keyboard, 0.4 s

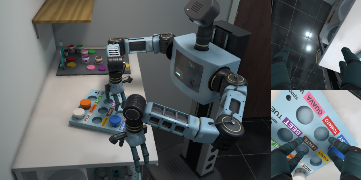R -78 765 957, -1 100 -1, 56 0 -83, 56, tips 19 -36 131, 19 36 131, -19 36 131, -19 -36 131. L 10 727 614, 0 100 0, -48 0 88, 112, tips 19 66 131, 19 -66 131, -19 -66 131, -19 66 131. Base. Camera 1676, 1 58 81, 100 -2 0

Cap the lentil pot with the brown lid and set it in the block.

R> a1 f2 w93
